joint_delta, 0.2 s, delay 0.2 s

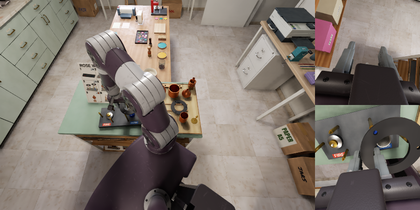R joints 12 25 36 100 -2 19 41, 397 -263 166, 0 -1 -100, -79 -62 1, 28. L joints 35 3 48 126 0 -42 1, 355 394 244, 58 40 -71, 58 -82 1, 52. Torso joints 838. Base. Head -55 60. Camera -20 -54 877, 28 -41 -86, -82 -57 0

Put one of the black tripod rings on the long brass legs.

R495503500497501500503472 L501500500500498500501500 B500500500
